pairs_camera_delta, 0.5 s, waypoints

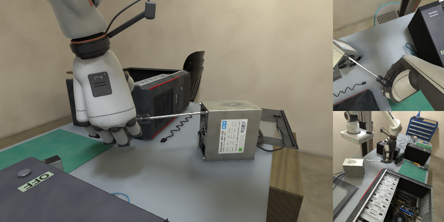R -86 20 489, 5 34 94, 18 92 -34, 24, tips 21 44 176, 30 89 178, 6 90 178, -18 88 173, -40 88 155. Camera 314, -1 -95 -33

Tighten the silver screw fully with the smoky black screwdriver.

position x=+3 y=+2 z=+0 rotation rx=+14.9 ry=-1.3 rz=+0.9 grip=-15 thumb thumb_x=-2 thumb_y=+20 thumb_z=-6 index index_x=+0 index_y=-11 index_z=-3 middle middle_x=+0 middle_y=-2 middle_z=+0 ring ring_x=+1 ring_y=-5 ring_z=-3 little little_x=+0 little_y=+1 little_z=+0
